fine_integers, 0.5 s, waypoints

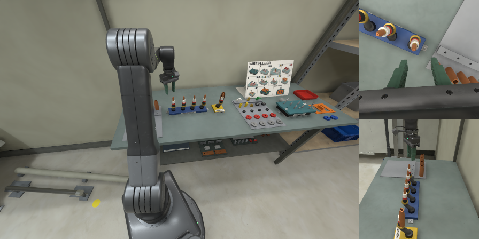R 537 -327 196, 0 0 -100, -13 99 0, 42. Base. Camera -98 -42 620, 62 -35 -70, -49 -87 0
53739,-32701,19581,2006,-31346,-30,4168,0,0,0

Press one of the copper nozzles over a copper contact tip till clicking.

59206,-28571,16837,18199,-25610,-29,4168,0,8,1
